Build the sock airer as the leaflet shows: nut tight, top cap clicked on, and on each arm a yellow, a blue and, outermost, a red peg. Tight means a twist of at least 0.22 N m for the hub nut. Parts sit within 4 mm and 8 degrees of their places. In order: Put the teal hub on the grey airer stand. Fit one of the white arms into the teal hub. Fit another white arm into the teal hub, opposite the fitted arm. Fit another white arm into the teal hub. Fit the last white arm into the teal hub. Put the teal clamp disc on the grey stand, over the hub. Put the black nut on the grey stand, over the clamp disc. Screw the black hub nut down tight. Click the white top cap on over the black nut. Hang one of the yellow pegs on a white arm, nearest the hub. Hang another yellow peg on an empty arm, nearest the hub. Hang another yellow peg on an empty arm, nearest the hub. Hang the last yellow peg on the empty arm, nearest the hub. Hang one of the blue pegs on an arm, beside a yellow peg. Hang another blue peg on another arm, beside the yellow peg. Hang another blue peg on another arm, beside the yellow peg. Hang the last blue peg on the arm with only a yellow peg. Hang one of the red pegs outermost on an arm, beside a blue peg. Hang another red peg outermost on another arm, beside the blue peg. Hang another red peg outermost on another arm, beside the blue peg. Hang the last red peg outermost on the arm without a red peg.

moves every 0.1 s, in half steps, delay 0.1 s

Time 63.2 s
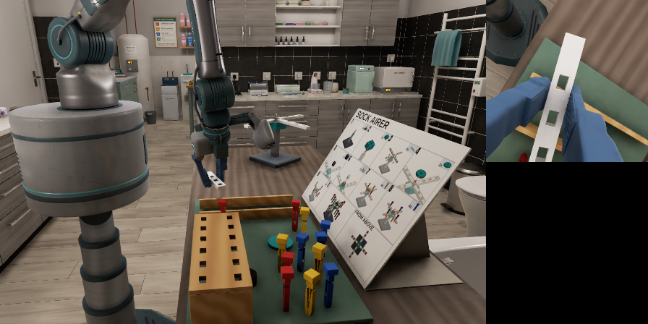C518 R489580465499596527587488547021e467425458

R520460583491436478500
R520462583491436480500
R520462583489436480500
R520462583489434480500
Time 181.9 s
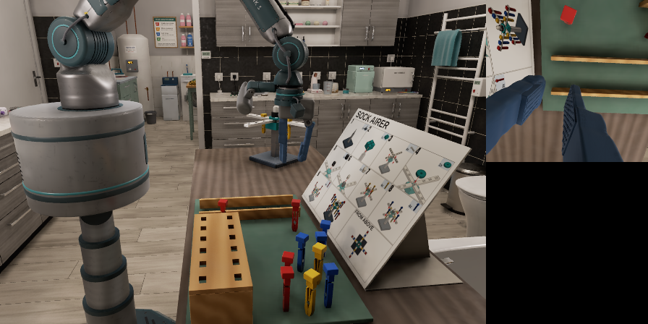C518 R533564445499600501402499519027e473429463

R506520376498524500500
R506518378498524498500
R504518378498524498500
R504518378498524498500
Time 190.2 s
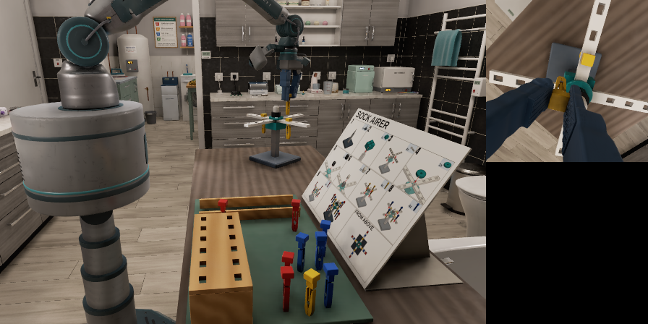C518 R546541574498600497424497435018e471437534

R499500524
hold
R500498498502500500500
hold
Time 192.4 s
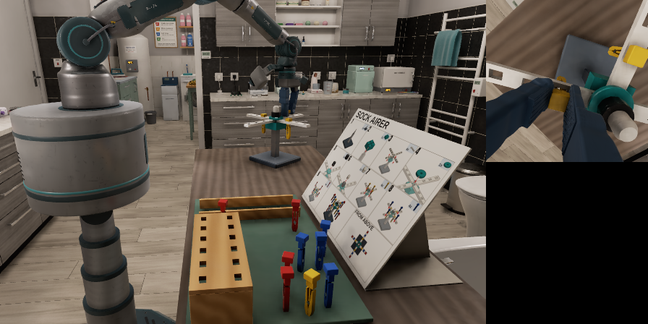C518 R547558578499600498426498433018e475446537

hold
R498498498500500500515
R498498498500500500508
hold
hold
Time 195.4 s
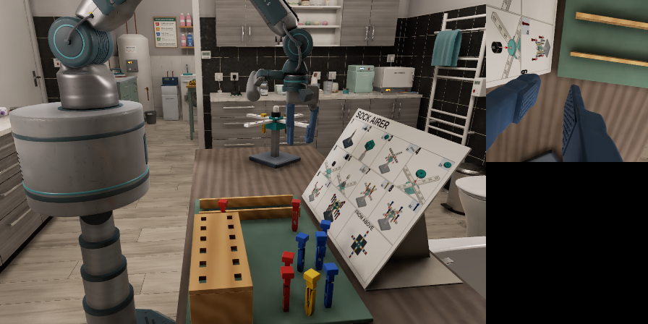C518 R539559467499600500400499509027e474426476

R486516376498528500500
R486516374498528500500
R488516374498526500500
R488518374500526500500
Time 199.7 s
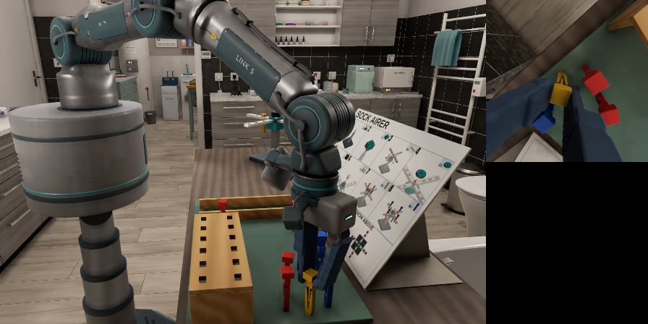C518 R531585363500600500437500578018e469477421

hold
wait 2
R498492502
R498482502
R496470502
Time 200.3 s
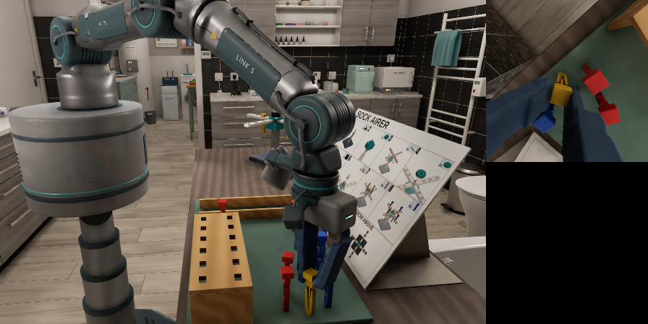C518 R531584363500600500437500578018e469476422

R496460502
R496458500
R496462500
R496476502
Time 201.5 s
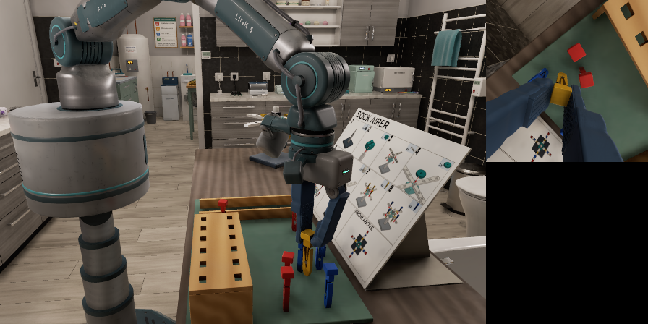C518 R530569376500600499429501570018e468454429

R491442611502474502500
R491442613502474502500
R491442613502474502500
R491442615502474502500
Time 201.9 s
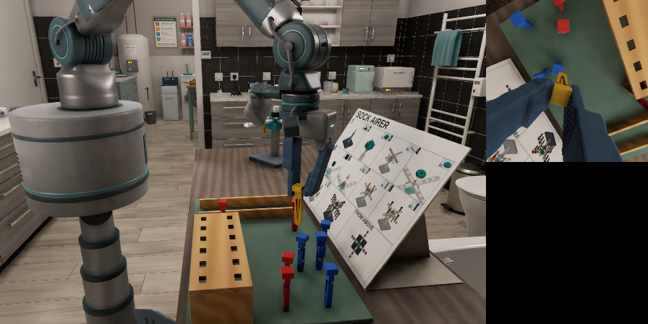C518 R529558399500600499417501556018e466434442

R491444615502472502500
R493450614502472502500
R493456616502472502500
R493462620502472502500
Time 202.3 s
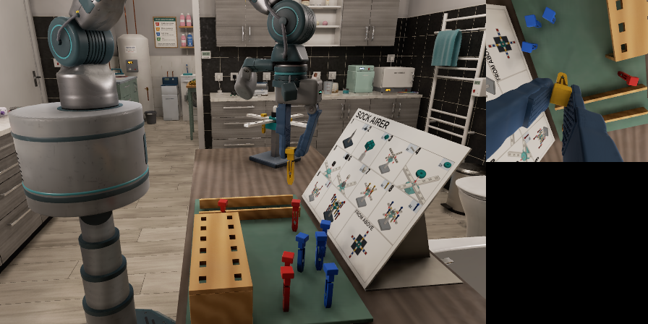C518 R528548423499600499408500538018e463421456

R492466623502470500500
R492474625502470500500
R492480625502470502500
R494486624500470502500
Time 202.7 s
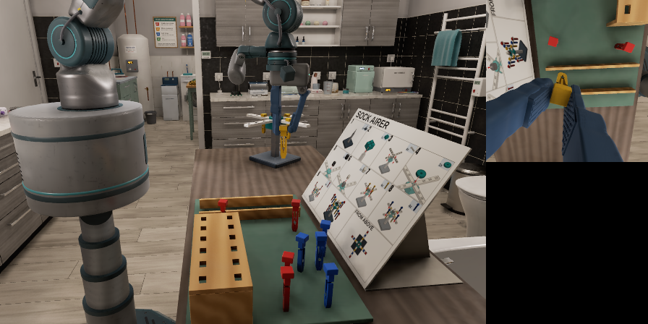C518 R526542448499600499402499518018e460413470

R494492624500470500500
R494496626502470500500
R494496626502470500500
R494498626502470502500
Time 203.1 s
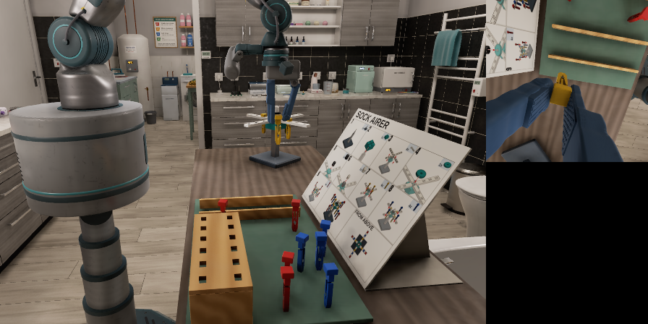C518 R525542474499600498400499496018e458410483

R494498626502470502500
R492498627502472502500
R492498627502470500500
R492498627502470500500
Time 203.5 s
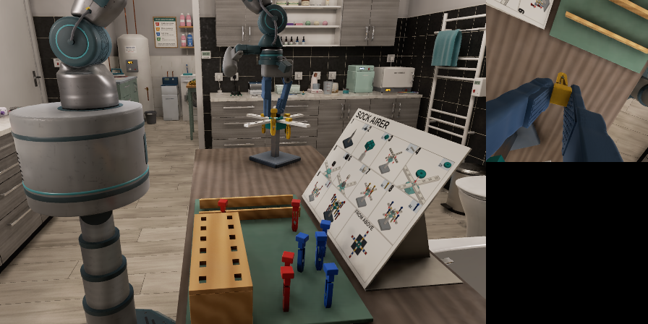C518 R524542500499600498403498475018e458409496

R494498626502470500500
R494498626502470500500
R494498626502470502500
R494498626502470502500
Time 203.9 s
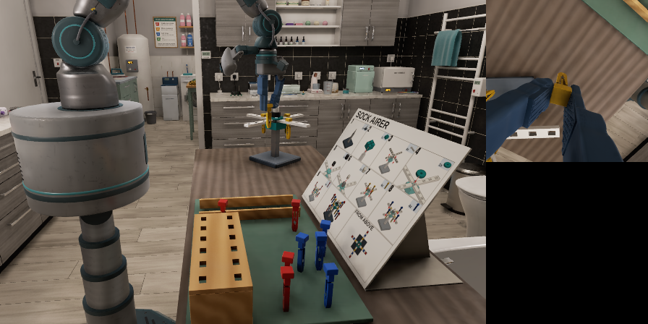C518 R523542526499600498411498454018e457411508

R494498624502470500500
R493498618502472500500
R493498608502474500500
R496498584502480500500
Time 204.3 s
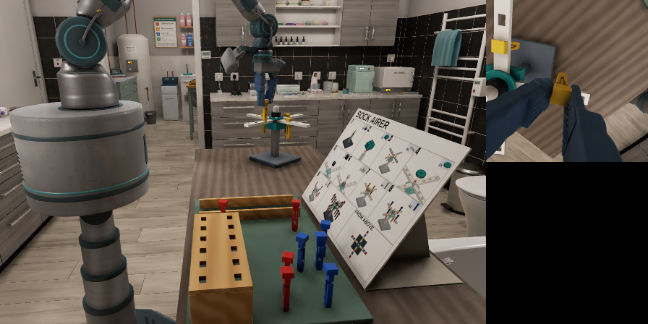C518 R521542550498600497422497437018e457414521

R497498556502486500500
R497498526
hold
hold
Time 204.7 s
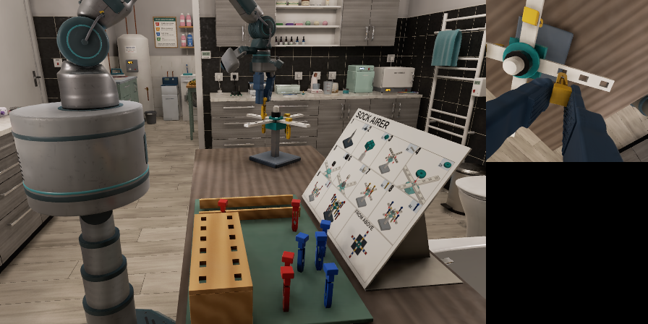C518 R521542558499600498426497433018e457416524

hold
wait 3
R500498496
hold
hold
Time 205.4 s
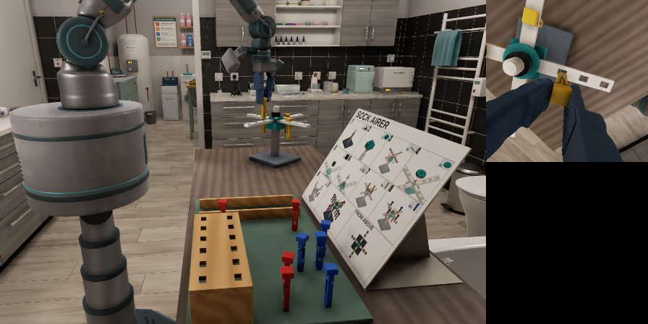C518 R521542558499600498426498433018e458416524

hold
R498506498
R500516498498502500500
R500526498
R500532500500500500500
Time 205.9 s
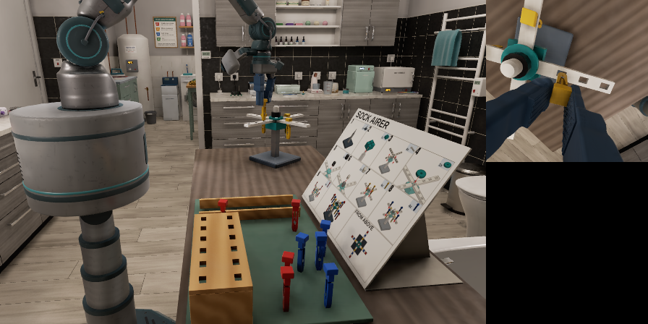C518 R522545557498600497426497433018e459418525

R498542500
R498552498
R498548498
R498534498
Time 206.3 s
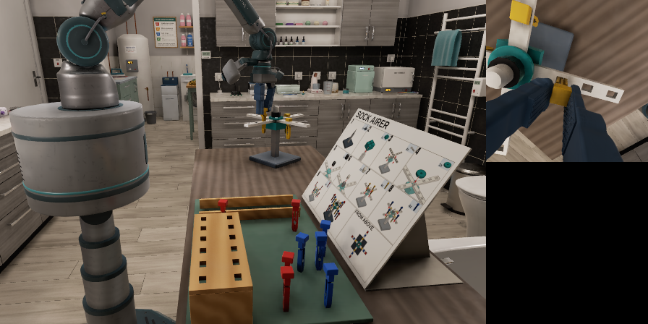C518 R522554558498600497426497433018e463423527

R498516498
hold
hold
R498498498500500500514
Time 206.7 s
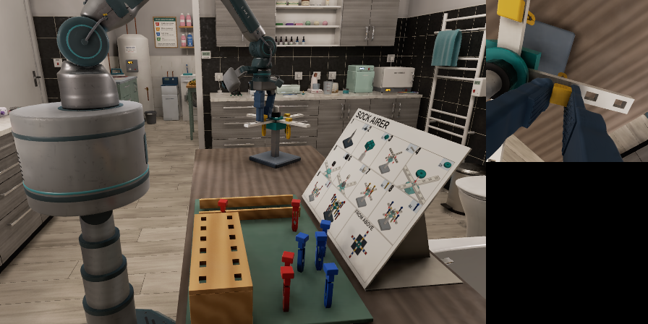C518 R522558557498600498426497433018e464424528

R498498498500500500508
hold
hold
hold
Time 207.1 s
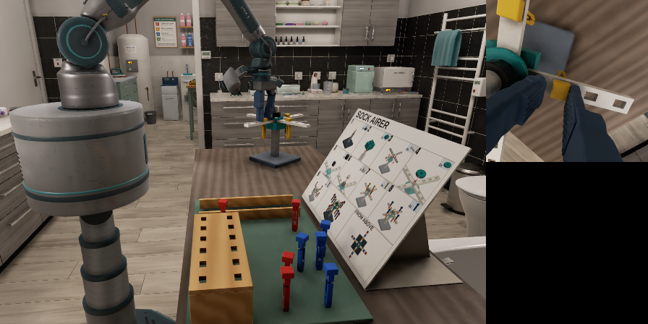C518 R522558557498600498426497433026e464424528

hold
R498494500
R496480498
R496462496
R497454486500502500500
R503456472500506500500
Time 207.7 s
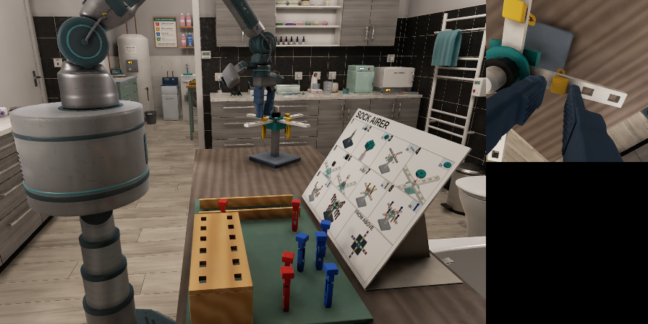C518 R521552556499600498425497433026e462421526

R507472440500512500500
R512490409500518498500
R515508387500524500500
R517516379500526500504
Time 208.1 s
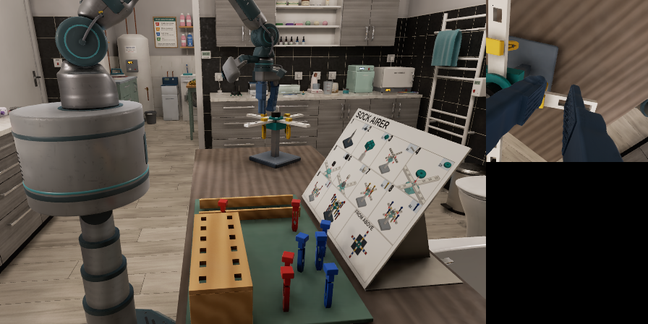C518 R524549540499600498418498443026e462417517

R516520377500526500500
R515522379498524498500
R515520379498524498500
R515520379498524498500
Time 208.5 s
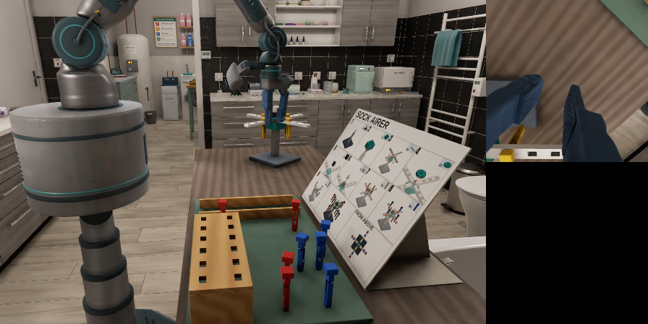C518 R528554515499600499409498459030e467418504

R514520377500526498500
R515522379500526498500
R515520379498524500500
R515520381498524500503
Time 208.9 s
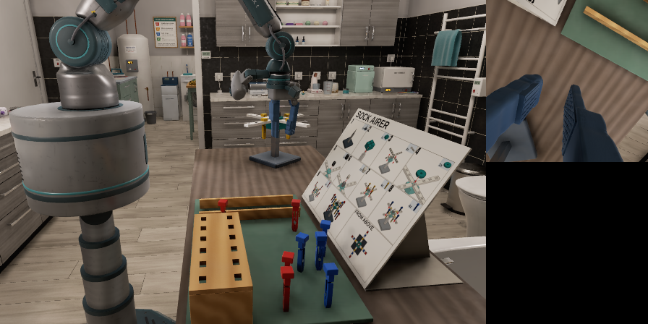C518 R531559489499600500403499476030e471421490

R515520381498526498503
R515520379498526498503
R515518379498524498494
R515520381498524498500
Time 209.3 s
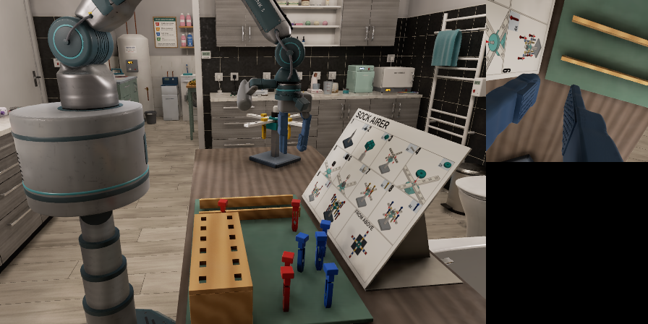C518 R535564464499600500400499494031e474427476

R515520381498524498500
R515520381498526500500
R515520379500526500500
R515520379500524498500
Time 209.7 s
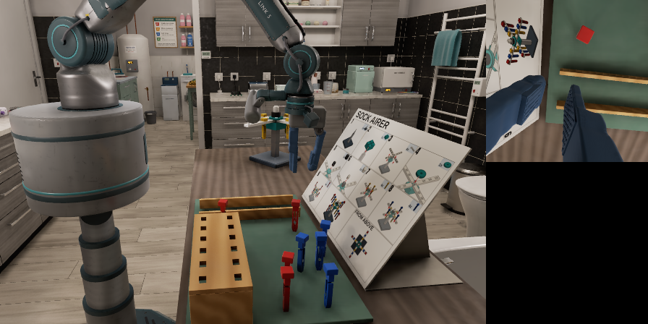C518 R539569439499600500401499512027e477435461

R515520379498524498500
R515518383498524498500
R515518389498524498500
R513516397498522498500
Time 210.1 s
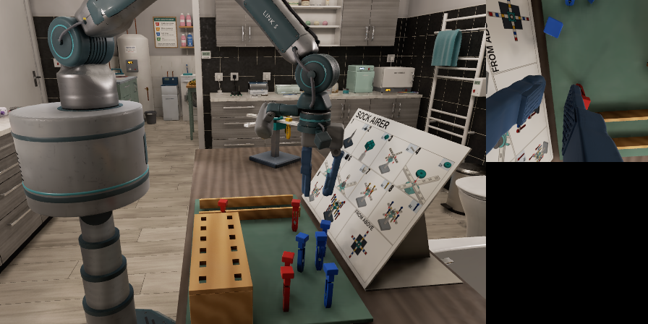C518 R542573414499600501404499529027e478447448

R508512420498516498500
R506506448498512498500
R503500476
R500498494
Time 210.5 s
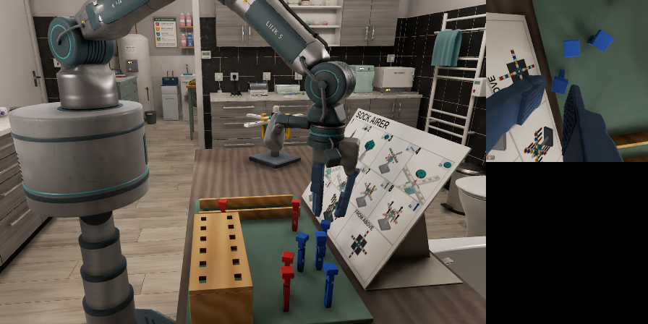C518 R544576402500600500408499538027e478455442

hold
hold
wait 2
R496496504
hold
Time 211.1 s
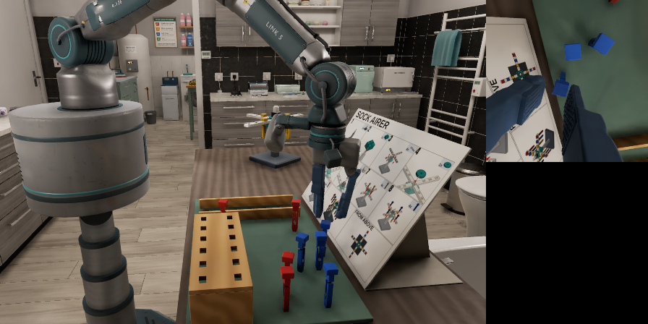C518 R544576402500600500407500538027e478455442

hold
hold
R498514500500498500500
R496530500500496500500
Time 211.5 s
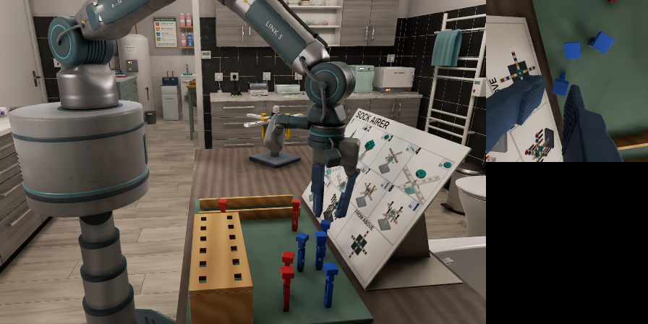C518 R544577402500600500407500538027e478455442

R496538500
R498532500
R498520500
R494514502
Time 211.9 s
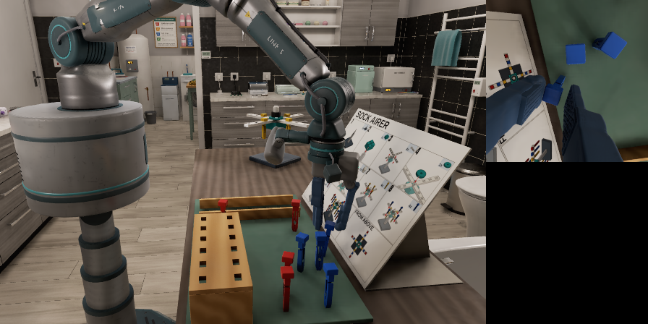C518 R545583402500600499407501536027e479460441

hold
R492510502502500502473
R492510502
hold
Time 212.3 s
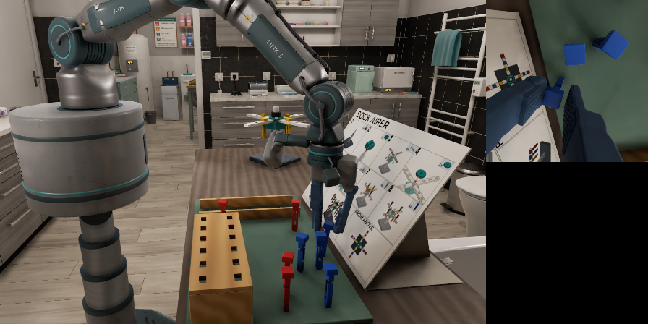C518 R544585402500600500407500536018e479461440

hold
hold
hold
R498492502
R498478502
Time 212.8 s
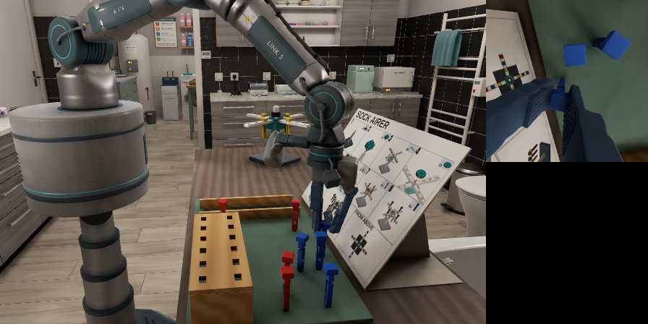C518 R544585402500600500407500536017e479461440

R496464502
R496456500
R496456500
R498470500
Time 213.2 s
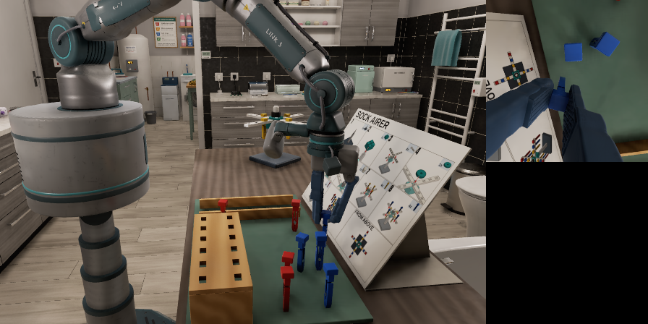C518 R544577402500600500407500536017e478455441

hold
hold
R496498502
hold
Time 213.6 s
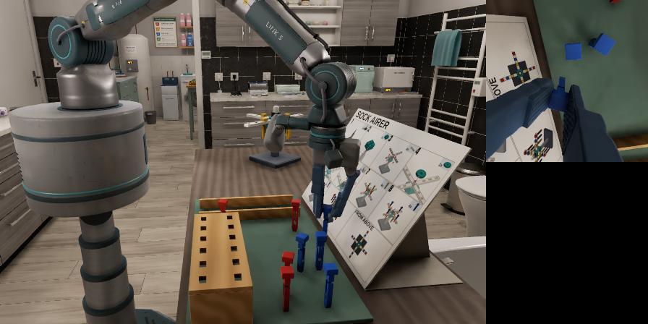C518 R544576402500600500407500536017e478455441

R496494504
R495490522500496500500
R492482544500492500500
R487470577498488500500
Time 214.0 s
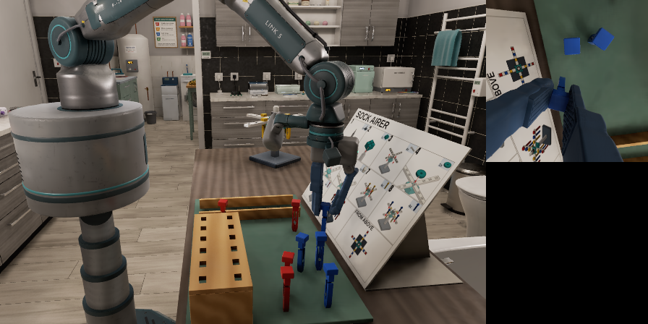C518 R544575406500600500406500534017e478451444

R482462599500484500500
R481458615500480500500
R479458619502480502500
R480456623502480502500
